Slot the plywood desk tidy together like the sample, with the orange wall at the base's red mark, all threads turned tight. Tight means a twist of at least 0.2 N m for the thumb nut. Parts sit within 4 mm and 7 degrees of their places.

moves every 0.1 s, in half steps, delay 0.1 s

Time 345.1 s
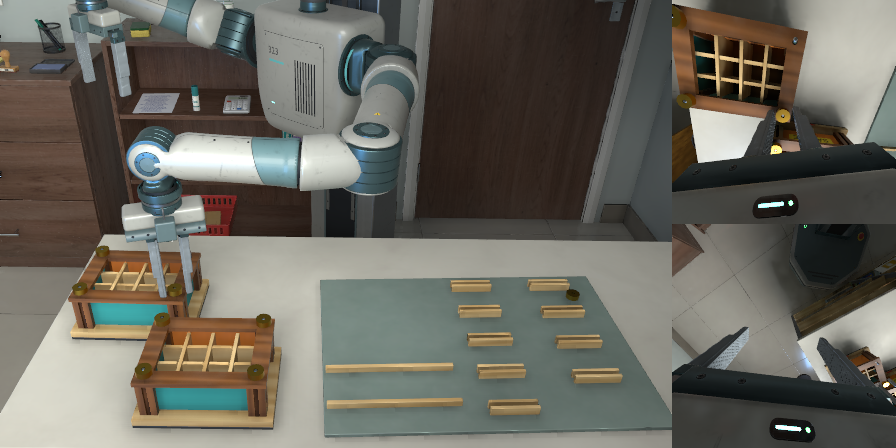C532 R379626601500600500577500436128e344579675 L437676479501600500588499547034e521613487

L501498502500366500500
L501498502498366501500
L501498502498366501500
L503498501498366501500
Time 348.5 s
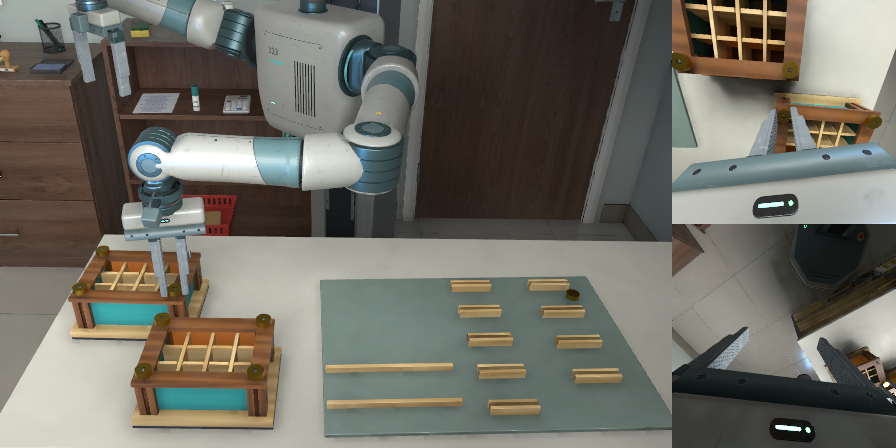C532 R379626601500600500577500436128e344579675 L436676479499600500400499510025e522612487

L505498504500634500500
L505498504500634500500
L507498503500634500500
L507498503499634498500
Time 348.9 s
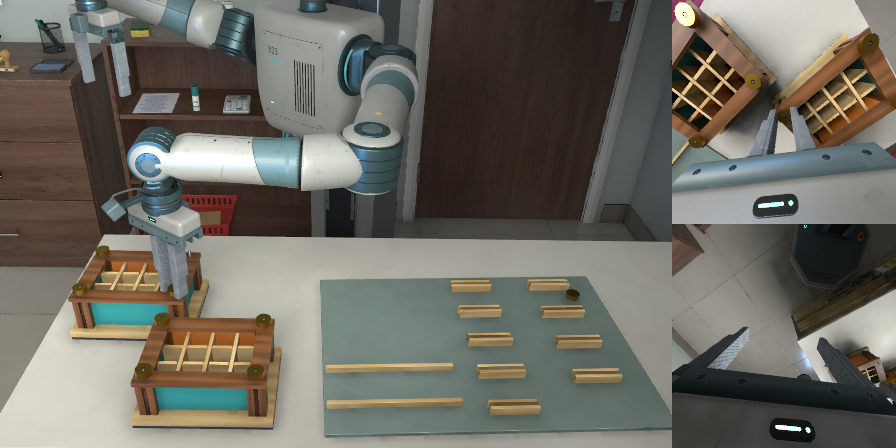C532 R379626601500600500577500436128e344579675 L436676479499600500432499573025e522612487

L507498503499634498500
L507498503501634497500
L508498502501634497500
L508498502501634497500
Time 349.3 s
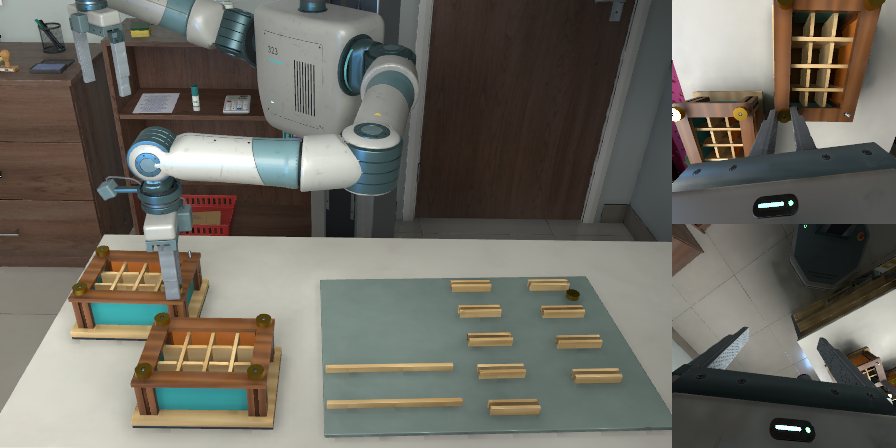C532 R379626601500600500577500436128e344579675 L436676480500600500517500598025e522613487

Re501502495 L507498500499634498500e494496501
L507498500499634498500
L507498500499634498500
L507498500499634498500
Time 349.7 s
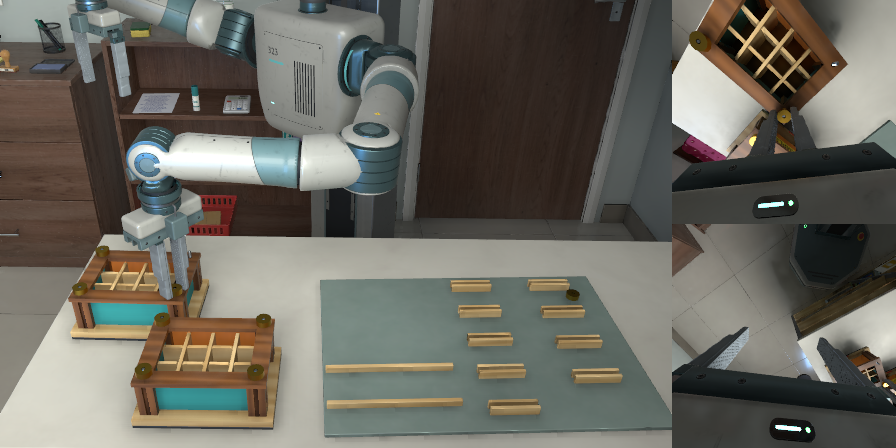C532 R379626601500600500577500436128e344579675 L436676480500600500578500562025e522612487

L506498499499634498500
L506498499499634498500
L506498499499634498500
L506498499499632498500
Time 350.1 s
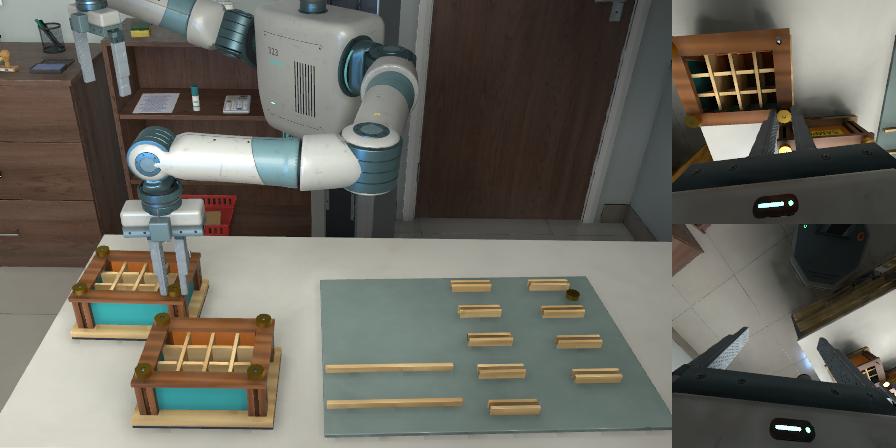C532 R379626601500600500577500436128e344579675 L437676480500600500597500475025e522613487

L506498499499632498500
L504498500500634500500
L504498500500632500500e498496501
L504498500498602501500
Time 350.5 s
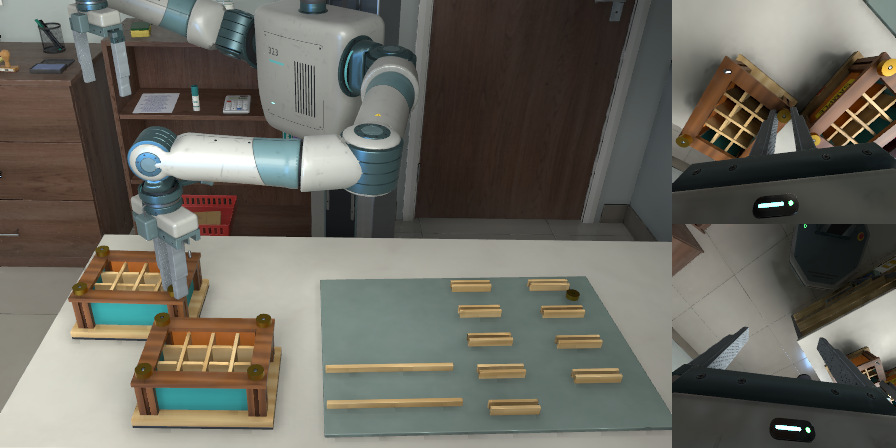C532 R379626601500600500577500436128e344579675 L437676480500600500557500418025e522613487

L504498500498556501500
hold
L503498501499504498500
hold
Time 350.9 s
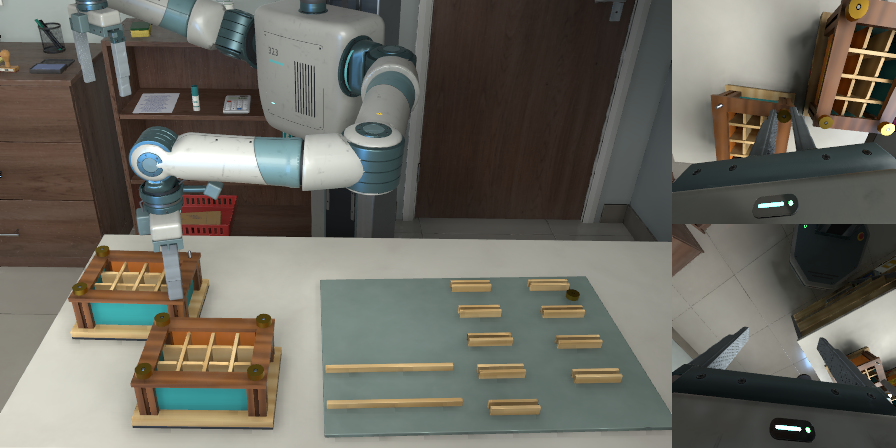C532 R379626601500600500577500436128e344579675 L437677480499600500525500403025e522612487

hold
L503498501500500500510
L503498501500500500509
hold
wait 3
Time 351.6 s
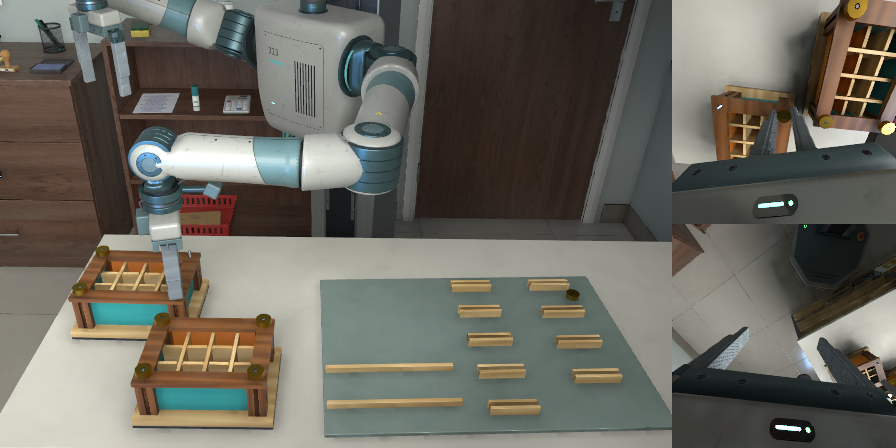C532 R379626601500600500577500436128e344579675 L437677479500600500525500403034e522612487

L503498501500498500500
L501498502500468500500
L501498502500424500500
L501498502500388500500
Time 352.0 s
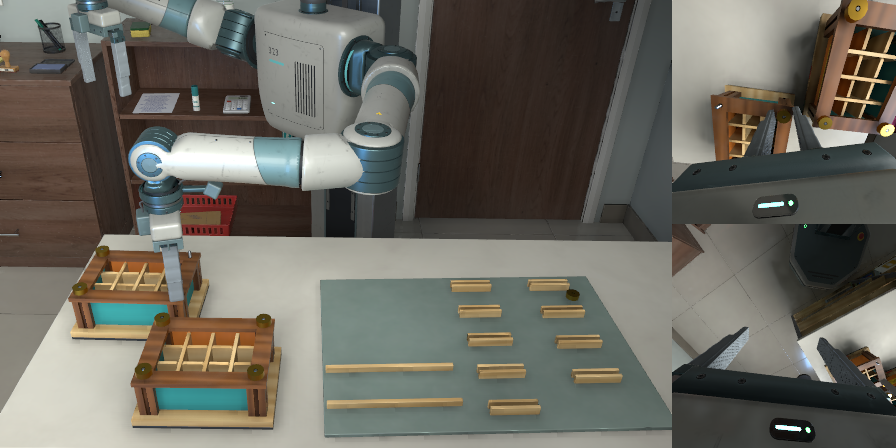C532 R379626601500600500577500436128e344579675 L437676479500600500535500406034e522612487

L503498501500370500500
L503498501500366500500
L501498502500366500500
L501498502500366500500
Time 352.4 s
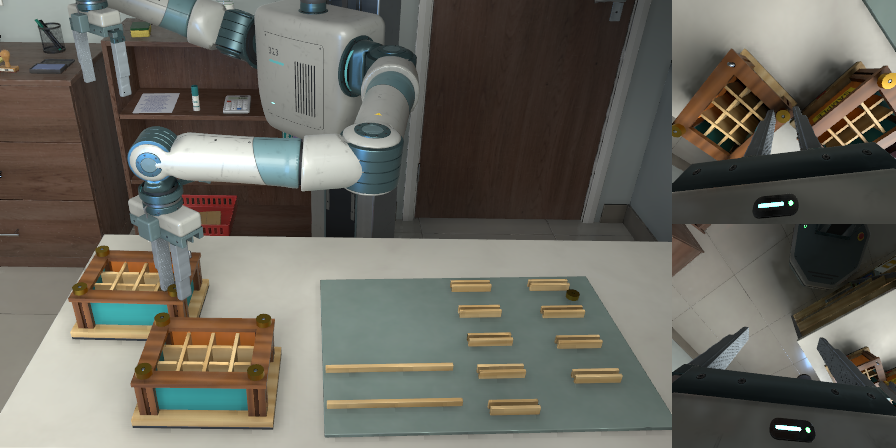C532 R379626601500600500577500436128e344579675 L437676479500600500591500458034e522613487

L501498502500366500500e494496501
L503498501500366500500
L503498501500366500500
L501498502500366500500
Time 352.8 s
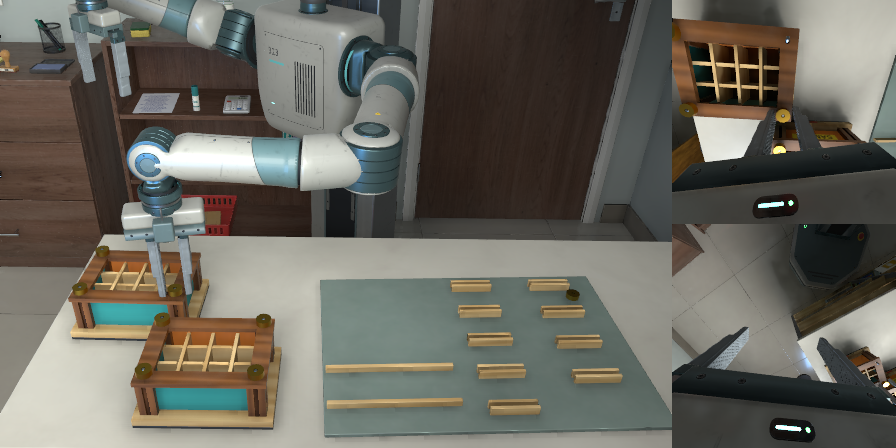C532 R379626601500600500577500436128e344579675 L437676479501600500593499538034e521612487

L501498502500366500500
L501498502500366500500
L503498501500366500500
L503498501500368500500
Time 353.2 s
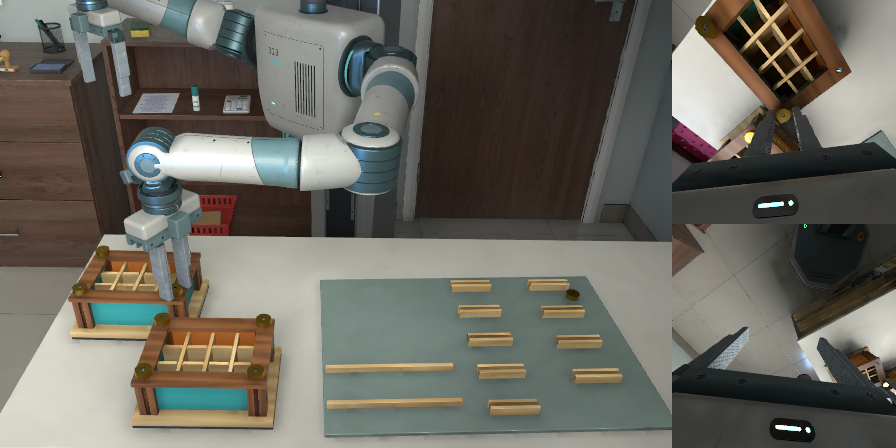C532 R379626601500600500577500436128e344579675 L437676480501600501525499597034e521613487

L503498501500368500500e496496500
L501500502500366500500
L501498502498366501500
L501498502498366501500
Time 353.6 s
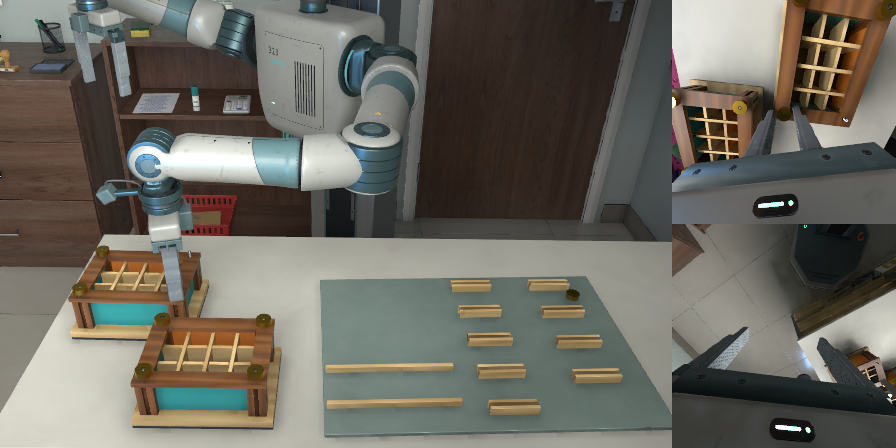C532 R379626601500600500577500436128e344579675 L437677480500600501447499584034e522612487

L503498501500366500500
L503498501500366500500
L501498502500366500500
Re500504496 L501498502500366500500e496496500
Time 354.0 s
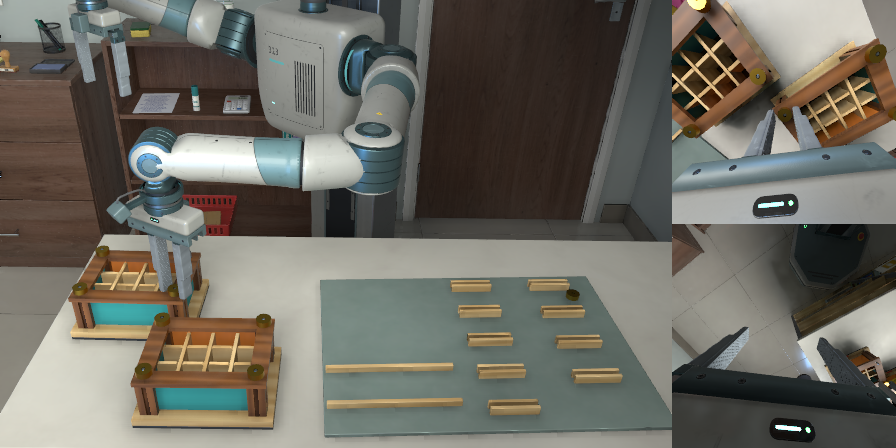C532 R379626601500600500577500436128e344579675 L437677479500600500404499528034e522613487

L501498502500366500500
L503498501500366500500
L503498501500366500500
L503498501500366500500
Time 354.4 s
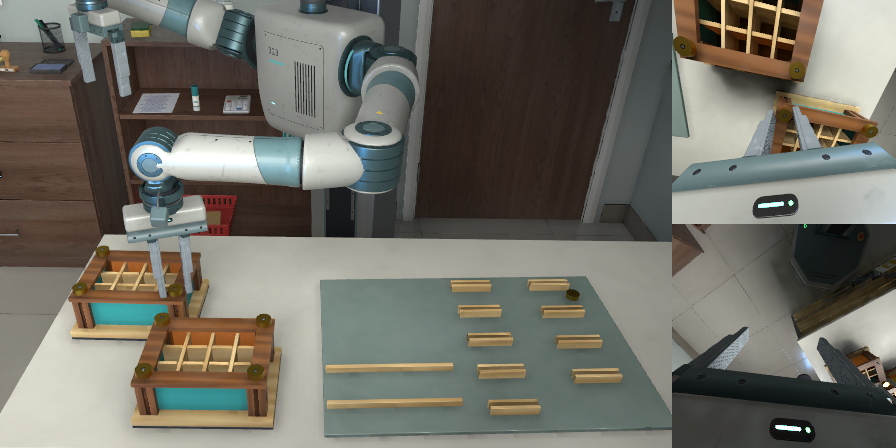C532 R379626601500600500577500436128e344579675 L437676479499600500420499440034e522612487

L501498502500368500500
L501498502500400500500
L501498502500444500500
hold
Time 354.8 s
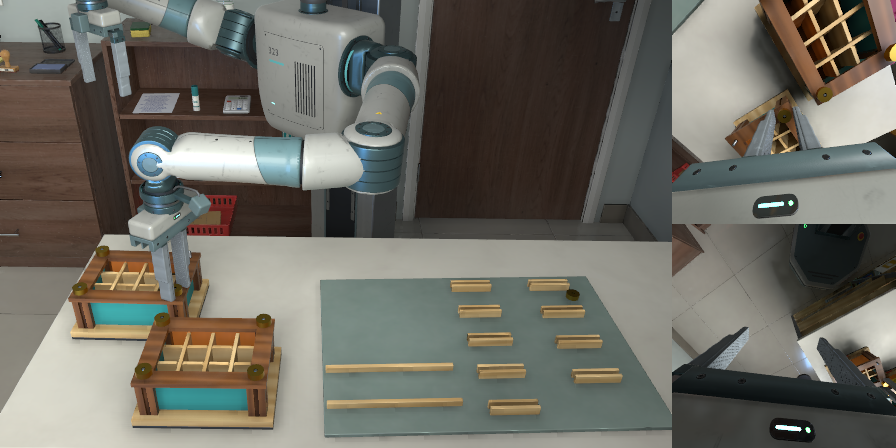C532 R379626601500600500577500436128e344579675 L437676479500600499471499404034e522612487

L503498501500496500466
hold
hold
hold
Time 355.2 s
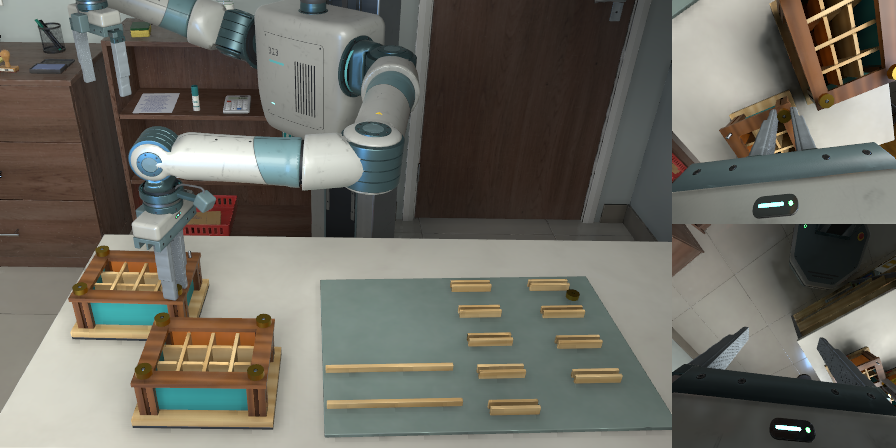C532 R379626601500600500577500436128e344579675 L437676479500600499473499404025e522612487

L501498502500502500500
L501498502500532500500
L501498502500576500500
L501498502500614500500
L501498502500630500500e498498501
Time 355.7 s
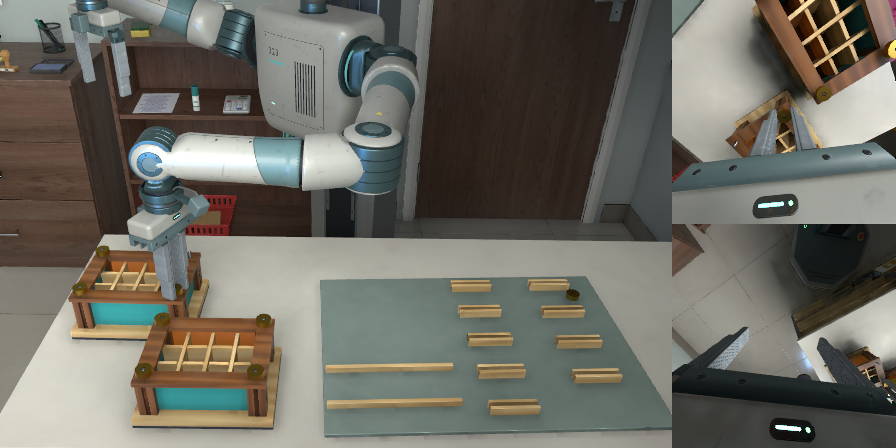C532 R379626600500600500577500436128e344579675 L437676479499600500440499420025e522612487

L502498503500634500500
L502498503500634500500
L504498502500634500500
L504498502500634500500
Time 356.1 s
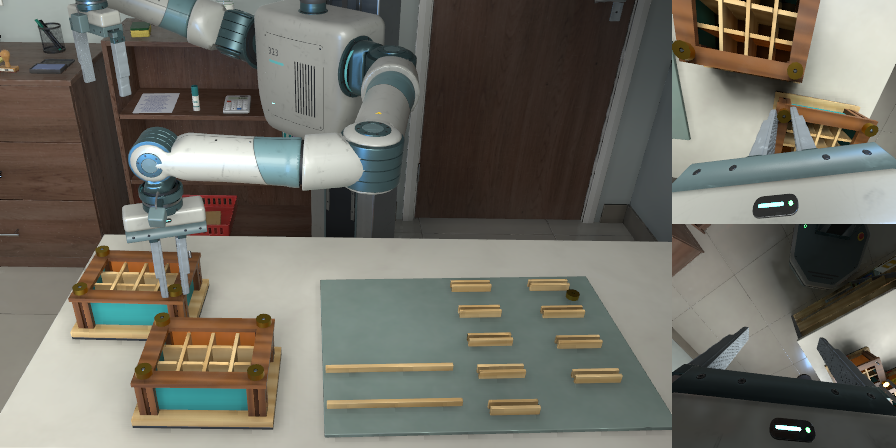C532 R379626600500600500577500436128e344579675 L436677479499600500400499500025e522612487

L505498504500634500500
L505498504500634500500
L505498504500634500500
L505498504500634500500
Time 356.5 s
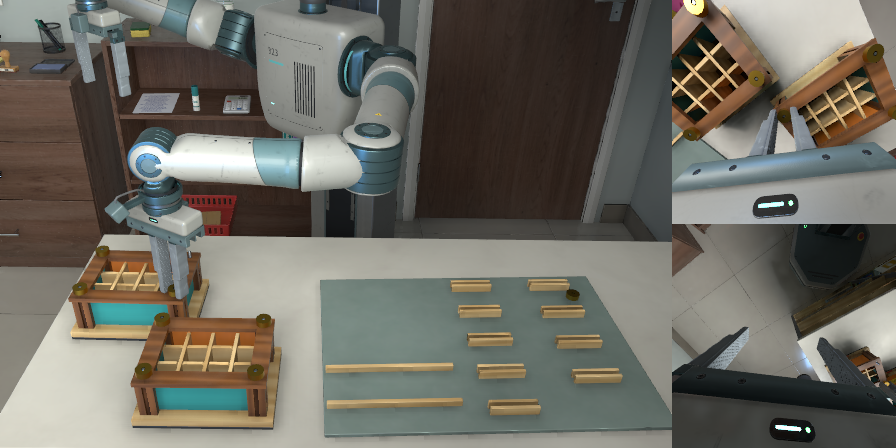C532 R379626601500600500577500436128e344579675 L436677479499600500432499573025e522613487

L507498503501634497500e489496502
L507498503501634497500
L507498503499634498500
L508498502499634498500
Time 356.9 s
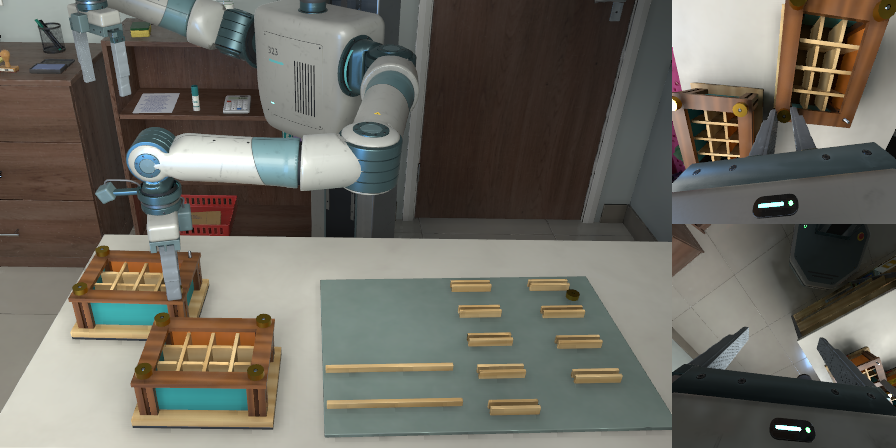C532 R379626601500600500577500436128e344579675 L436677479500600500497500600025e522612487

L507498500499634498500
L507498500499632498500
L507498500499632498500
L507498500499634498500
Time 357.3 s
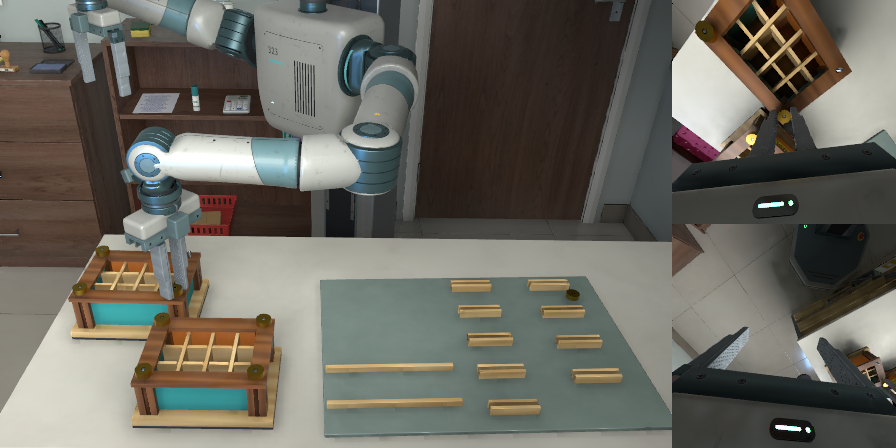C532 R379626601500600500577500436128e344579675 L436677480500600500578500563025e522613487

L506498499499634498500
L506498499499634498500
L506498499499634498500
L506498499499634498500
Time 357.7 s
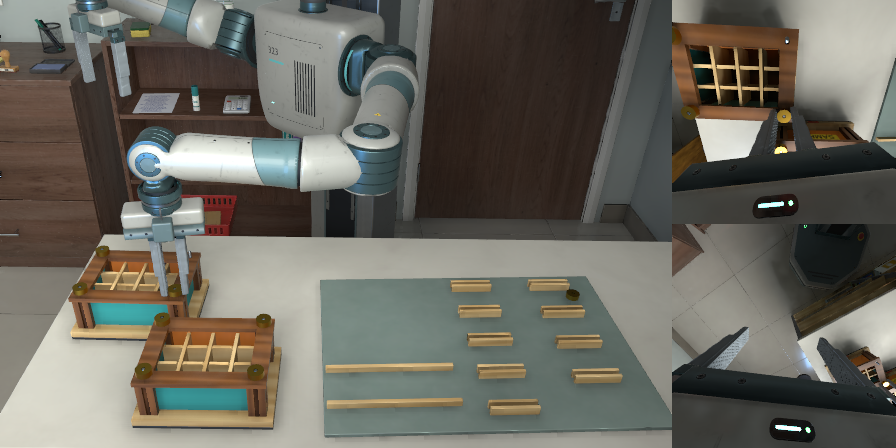C532 R379626601500600500577500436128e344579675 L437677480500600500599500485025e522613487

L505498497499634498500e497494502
L503498498499634498500
L503498498499634498500
L503498498498632501500
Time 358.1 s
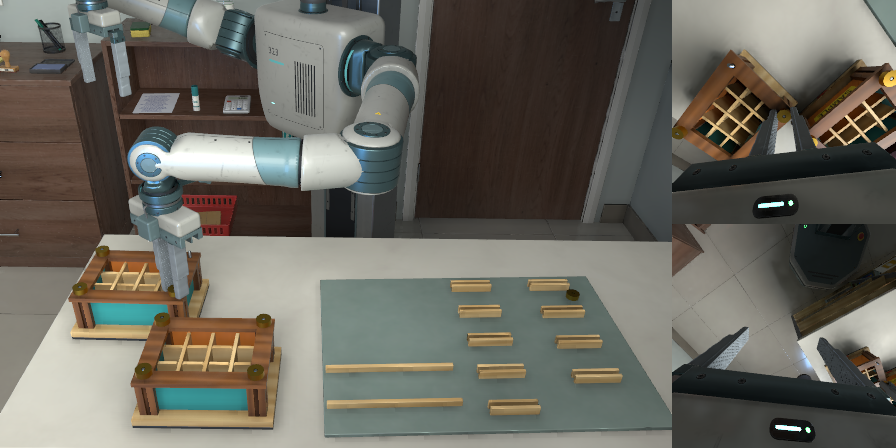C532 R379626601500600500577500436128e344579675 L437677480500600500556500417025e522612487

L503498498498600501500
L502498499498556501500
hold
hold
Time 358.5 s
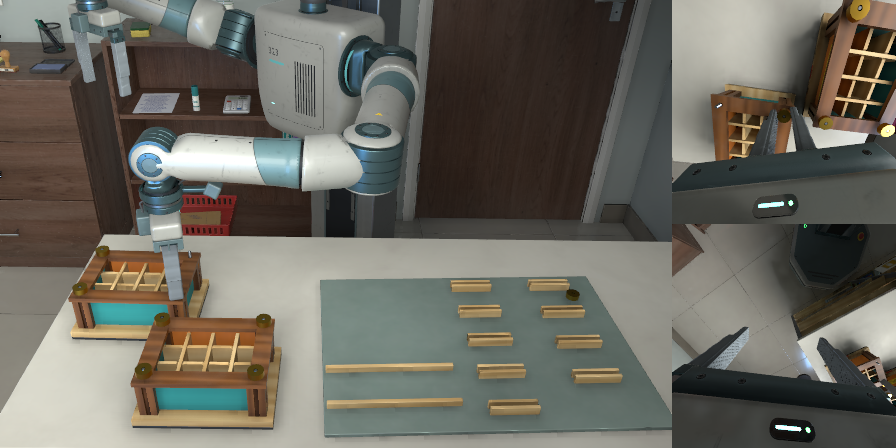C532 R379626601500600500577500436128e344579675 L437677480500600500525500403025e522613487

hold
L503498501499500498510
L503498501500500500509
L503498501500498500500
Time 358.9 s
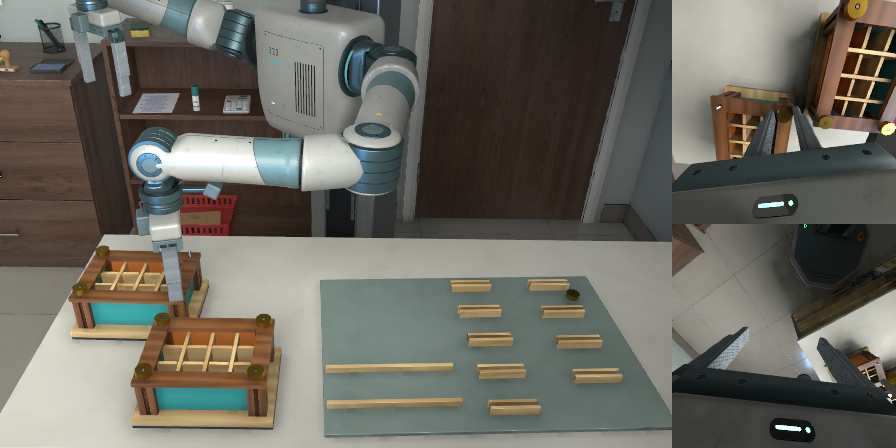C532 R379626600500600500577500436128e344579675 L437677479500600500525500403034e522613487

L503498501498468501500
L501498502498424501500
L501498502500388500500
L501500502500370500500
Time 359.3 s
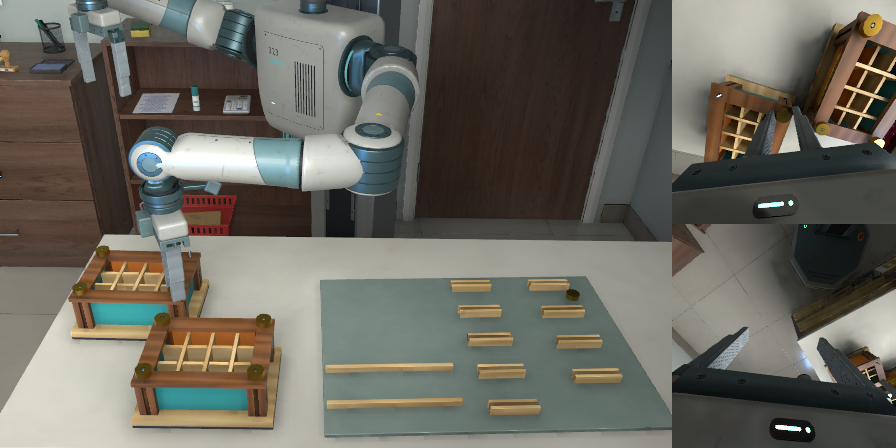C532 R379626601500600500577500436128e344579675 L437677479500600499558500419034e522613487

L503500501500366500500e494498501
L503498501500366500500
L503496501500366500500
L501498502500366500500
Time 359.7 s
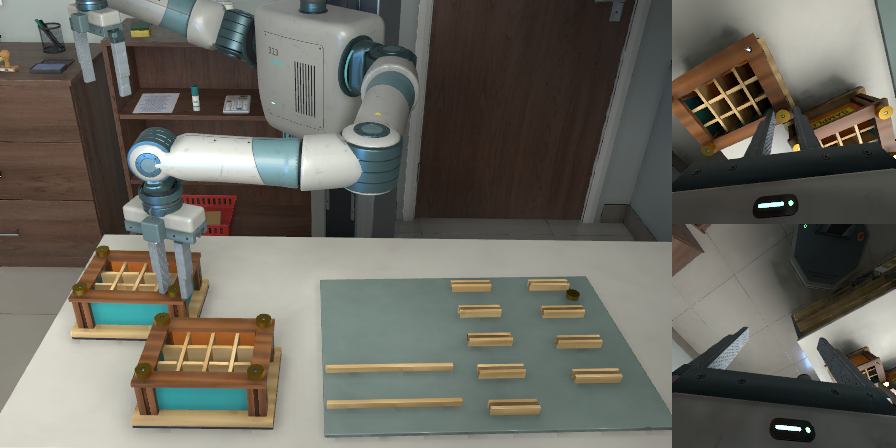C532 R379626601500600500577500436128e344579675 L437677479501600500600499498034e522612487

L501498502500366500500
L501498502500366500500
L501498502500366500500
L502498503500366500500e498500501
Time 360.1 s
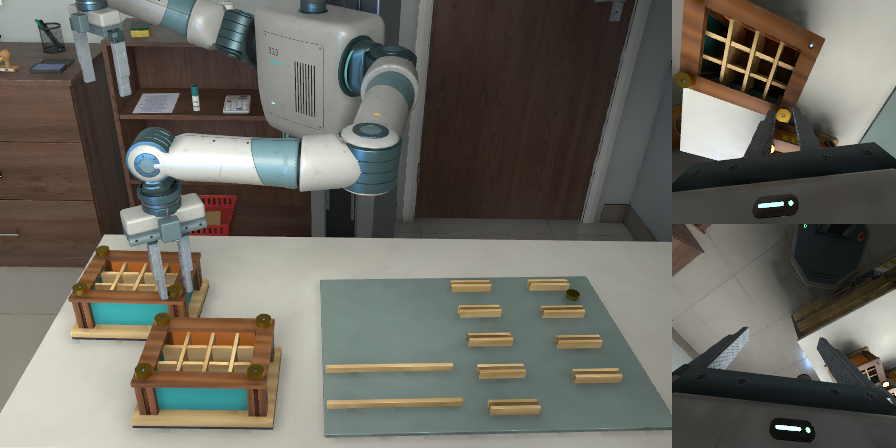C532 R379626601500600500577500436128e344579675 L437677479501600500577499564034e521613487

L504498502500366500500
L503498501498366501500
L503498501498368501500
L501498502498368501500
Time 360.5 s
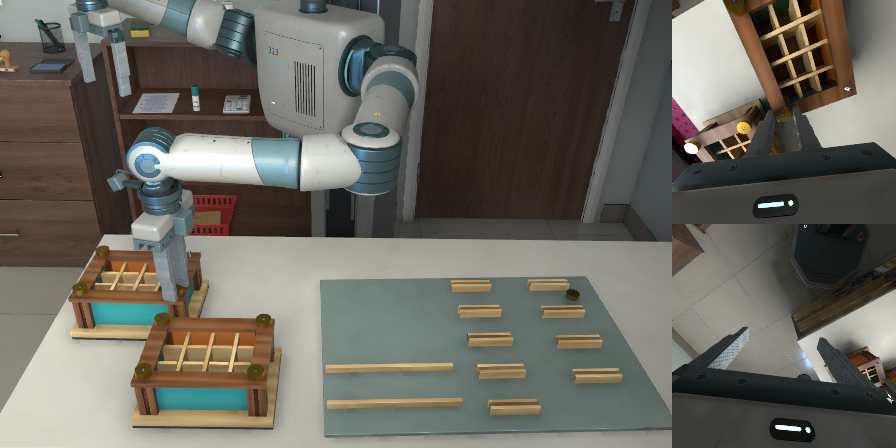C532 R379626601500600500577500436128e344579675 L437677480501600500495500600034e522613487

L501498502500366500500e498498501
L501498502500366500500
L500498500500366500500
L501498502500366500500
